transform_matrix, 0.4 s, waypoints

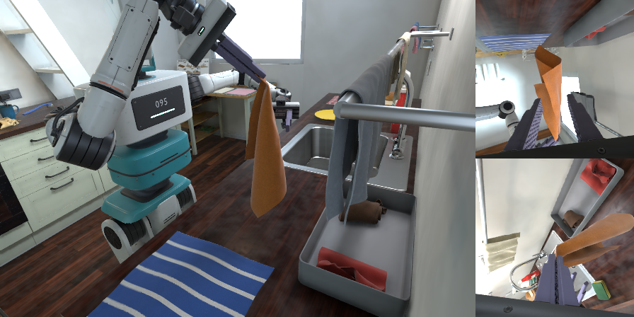R 509 -22 1340, 49 57 -66, -65 -27 -71, 2. L 456 191 1140, 38 -92 -9, 92 38 0, 45. Base. Camera 823 -566 1444, -52 73 -44, 83 55 -6
right matrix: 0.579 -0.652 0.489 0.509 -0.779 -0.268 0.566 -0.022 -0.238 -0.709 -0.663 1.340; gripper: 0.002
left matrix: -0.035 0.924 0.380 0.456 0.080 0.382 -0.921 0.191 -0.996 -0.002 -0.087 1.140; gripper: 0.045
base: 0.000 0.000 0.000

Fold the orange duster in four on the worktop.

right matrix: 0.579 -0.652 0.489 0.509 -0.780 -0.267 0.567 -0.022 -0.239 -0.709 -0.663 1.340
